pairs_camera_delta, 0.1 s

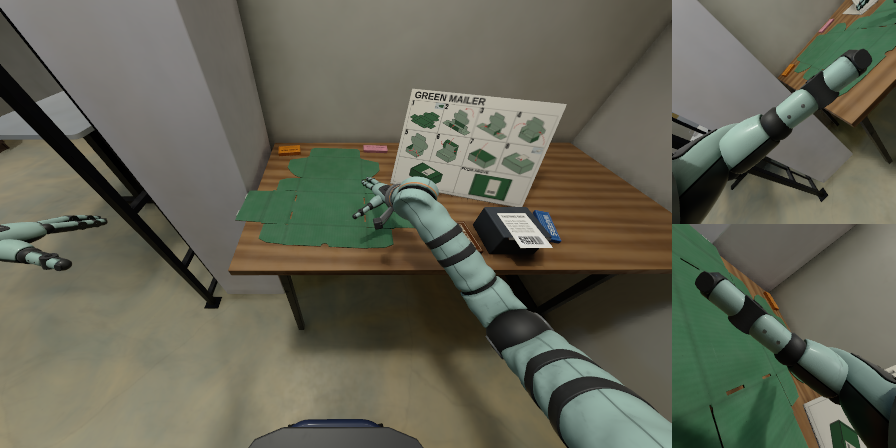R 119 -51 646, 4 42 91, -37 -84 41, 81, tips 103 1 26, 22 120 82, 3 129 86. L -400 68 334, 0 68 74, 0 74 -68, 81, tips 103 -2 27, 22 -120 82, 3 -129 85. Base. Head 0 34. Camera 1277, 0 -68 -74

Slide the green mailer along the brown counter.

R: position x=+10 y=+21 z=+6 rotation rx=-7.1 ry=+3.2 rz=+8.6 thumb thumb_x=+0 thumb_y=+0 thumb_z=+0 index index_x=+0 index_y=+1 index_z=-1 | L: position x=+0 y=+0 z=+0 thumb thumb_x=+0 thumb_y=+2 thumb_z=-1 index index_x=+0 index_y=-1 index_z=-1 middle middle_x=+0 middle_y=+0 middle_z=+0 | base forward=+0 left=+0 turn_left=+0.0
